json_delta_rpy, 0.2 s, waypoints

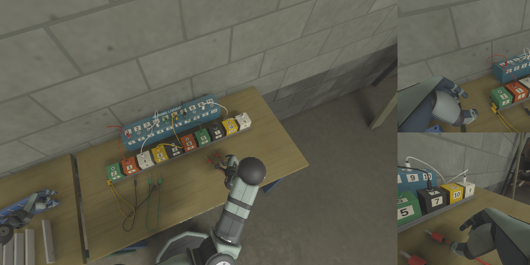R 450 -440 849, 62 25 -75, 36 -93 -1, 15, tips 13 20 104, 12 59 106, 6 36 62, -8 34 55. L 509 302 1078, 8 -57 -82, -99 -13 0, 15, tips 13 -20 104, 13 -59 105, 5 -36 62, -8 -34 56. Base. Camera 119 -223 1915, 45 -13 -89, -39 -92 -6

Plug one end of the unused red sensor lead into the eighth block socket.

{"right": {"position": {"x": 9.0, "y": 3.7, "z": -2.7}, "rotation": {"roll": -0.2, "pitch": -0.1, "yaw": 0.0}, "grip": 0.20, "thumb": {"thumb_x": 0.0, "thumb_y": -0.6, "thumb_z": 0.4}, "index": {"index_x": 0.0, "index_y": -0.3, "index_z": 0.0}, "middle": {"middle_x": 0.0, "middle_y": 0.1, "middle_z": 0.2}, "ring": {"ring_x": 0.0, "ring_y": 0.3, "ring_z": -0.2}}, "left": {"position": {"x": 0.1, "y": 0.1, "z": -0.1}, "rotation": {"roll": 0.5, "pitch": -0.6, "yaw": -0.3}, "grip": 0.20, "thumb": {"thumb_x": 0.0, "thumb_y": -0.3, "thumb_z": 0.0}, "index": {"index_x": -0.5, "index_y": -0.4, "index_z": 0.0}, "middle": {"middle_x": -0.1, "middle_y": -0.2, "middle_z": -0.4}, "ring": {"ring_x": 0.0, "ring_y": -0.2, "ring_z": -0.4}}, "base": {"forward": 0.0, "left": 0.5, "turn_left": 0.0}}
